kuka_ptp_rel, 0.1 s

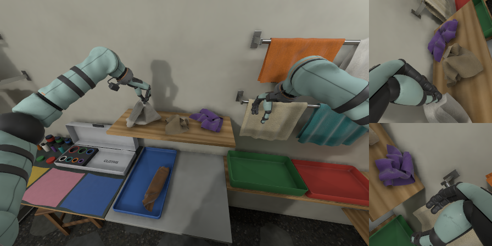R joints 76 62 -48 99 101 -95 68, 537 -198 497, 0 1 -100, 97 23 0, 44, tips 13 11 105, 17 68 105, 4 67 105. L joints 74 61 -44 76 120 -89 -3, 580 263 500, 13 9 -99, -58 82 0, 0, tips 10 -39 104, 17 -37 104, 3 -41 107. Torso joints 402. Base. Head 9 36. Camera 87 13 769, 80 12 -59, 15 -99 0

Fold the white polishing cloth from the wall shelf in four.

R: GRIP(44.6)
L: PTP_REL {A1 0.33, A2 1.61, A3 -0.40, A4 3.95, A5 0.02, A6 0.25, A7 4.75}
L: SET_thumb({thumb_x 0.4, thumb_y -2.3, thumb_z -1.6})
L: SET_index({index_x -0.5, index_y 1.6, index_z -1.1})
